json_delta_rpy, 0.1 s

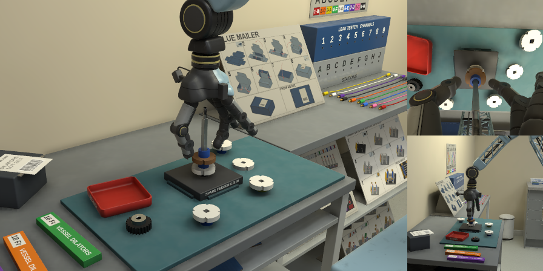R 637 40 106, 0 0 -100, -1 -100 0, 60, tips 0 -43 176, 30 124 157, 0 40 178, -30 124 157. Camera -60 639 505, 70 -60 -38, -65 -76 2

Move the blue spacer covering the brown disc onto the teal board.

{"arm": {"position": {"x": 0.0, "y": 0.0, "z": -1.3}, "grip": 0.38, "thumb": {"thumb_x": 0.0, "thumb_y": 3.1, "thumb_z": -0.1}, "middle": {"middle_x": 0.0, "middle_y": -1.4, "middle_z": 0.0}}}
